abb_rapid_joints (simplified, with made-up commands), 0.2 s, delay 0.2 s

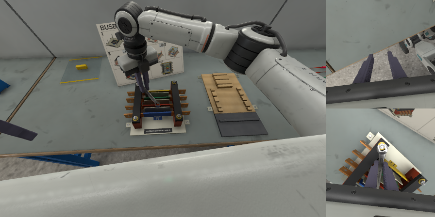R joints 85 4 -82 72 83 -96 -141, 494 26 83, 0 0 -100, 47 -88 0, 14. L joints 133 91 -119 127 -82 101 15, 310 390 141, 0 0 -100, -39 -92 0, 41. Torso joints 321. Base. Camera 138 -9 468, 52 -7 -85, -14 -99 0
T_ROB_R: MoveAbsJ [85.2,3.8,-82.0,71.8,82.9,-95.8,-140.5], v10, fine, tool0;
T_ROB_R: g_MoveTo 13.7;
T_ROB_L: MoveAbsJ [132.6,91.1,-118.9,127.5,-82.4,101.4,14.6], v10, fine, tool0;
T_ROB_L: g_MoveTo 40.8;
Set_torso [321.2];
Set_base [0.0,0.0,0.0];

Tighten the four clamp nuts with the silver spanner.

T_ROB_R: MoveAbsJ [85.2,3.2,-82.0,70.8,82.8,-95.6,-141.0], v20, fine, tool0;
T_ROB_R: g_MoveTo 0.3;
Set_base [0.2,0.1,0.0];
